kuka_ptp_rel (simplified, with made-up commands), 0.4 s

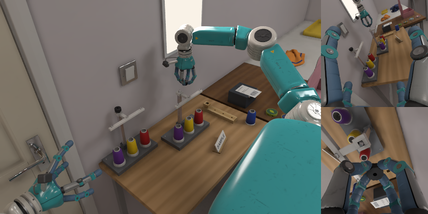R joints 112 65 -106 67 -62 89 -83, 554 -384 251, 0 -2 -100, 21 -98 2, 20, tips 0 -15 123, 16 0 123, 0 18 123, -17 0 122. L joints 41 39 13 96 -62 89 -110, 462 245 325, 5 -99 -11, -94 -9 33, 126, tips 0 73 123, 73 0 123, 0 -73 123, -73 0 123. Torso joints 386. Base. Camera 5 450 821, 53 -62 -58, -79 -61 -5

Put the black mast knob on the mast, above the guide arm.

R: PTP_REL {A1 1.25, A2 -3.65, A3 0.58, A4 0.34, A5 1.39, A6 -0.04, A7 -6.76}
R: GRIP(4.8)
R: SET_middle({middle_x -1.0, middle_y -0.1, middle_z -0.5})
L: PTP_REL {A1 0.01, A2 -0.03, A3 -0.05, A4 0.03, A5 -0.05, A6 -0.03, A7 0.01}
